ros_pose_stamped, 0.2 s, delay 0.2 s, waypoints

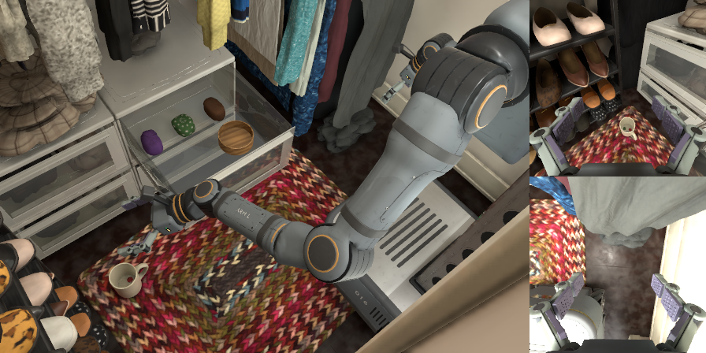R 388 -260 351, 25 4 -97, 5 -100 -3, 106. L 416 651 452, 45 78 -45, 85 -52 -6, 106. Camera -84 706 1378, 39 -37 -85, -61 -79 6
right_pose: {position: {x: 0.3879, y: -0.2599, z: 0.3515}, orientation: {x: -0.991, y: -0.025, z: -0.128, w: 0.017}}
right_gripper: {position: 0.1060}
left_pose: {position: {x: 0.4163, y: 0.6506, z: 0.4525}, orientation: {x: -0.750, y: -0.401, z: -0.447, w: 0.278}}
left_gripper: {position: 0.1060}

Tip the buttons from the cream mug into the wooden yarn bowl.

right_pose: {position: {x: 0.3882, y: -0.2599, z: 0.2891}, orientation: {x: -0.992, y: -0.021, z: -0.125, w: 0.016}}
left_pose: {position: {x: 0.4161, y: 0.6508, z: 0.3899}, orientation: {x: -0.751, y: -0.402, z: -0.445, w: 0.277}}
